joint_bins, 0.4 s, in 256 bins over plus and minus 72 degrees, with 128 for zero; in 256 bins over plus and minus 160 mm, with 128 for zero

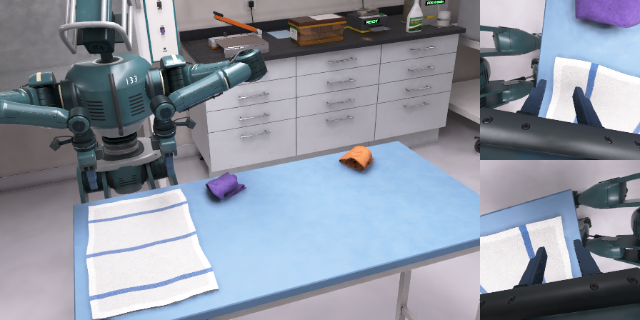R joints 113 37 -111 130 -72 74 -2, 291 -111 947, -13 1 -99, -99 3 13, 44. L joints 112 39 -110 129 -72 75 -8, 298 122 949, -13 0 -99, 99 -3 -13, 44. Torso joints 366. Base. Camera 1670 -34 1648, -86 24 -45, 30 95 -5

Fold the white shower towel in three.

128 128 128 128 128 128 128 103 128 128 128 128 128 128 128 103 128 128 118 128
